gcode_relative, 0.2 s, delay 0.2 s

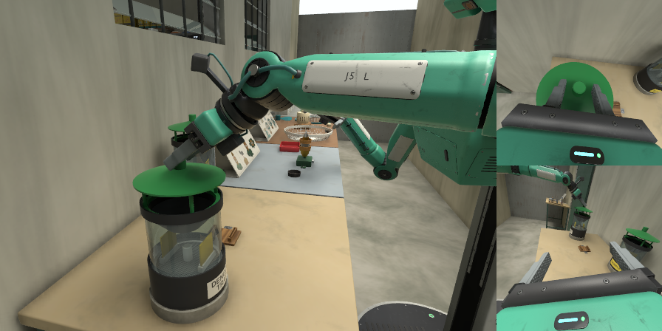R 439 -223 1112, 42 91 -7, 84 -36 40, 110. L 747 392 1138, 77 -17 -62, -21 -98 0, 48. Base. Camera 567 873 1290, 12 -94 -32, -99 -12 -1

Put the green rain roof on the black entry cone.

T2 G91 G1 X-28.9 Y6.1 Z23.4 A0.0 B0.0 C0.0 S70.0
